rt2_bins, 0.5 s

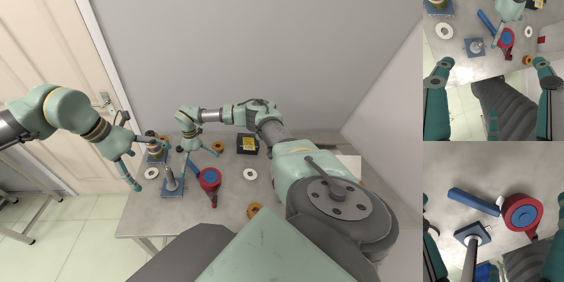R 511 -325 885, -14 1 -99, -99 8 14, 142, tips 0 -109 127, 94 55 129, -95 55 129. L 459 -113 1099, -11 -40 -91, -24 -88 41, 142, tips 0 82 147, 71 -41 147, -71 -41 147. Base. Head -41 43. Camera 89 -57 1483, 54 -48 -69, -66 -75 0

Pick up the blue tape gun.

0 132 131 118 129 128 130 0 128 128 128 128 128 128 128 128 128 128 128 128 128 128 128 0 128 128 128 128 128 128 128 128 128 128 128 128 128 128
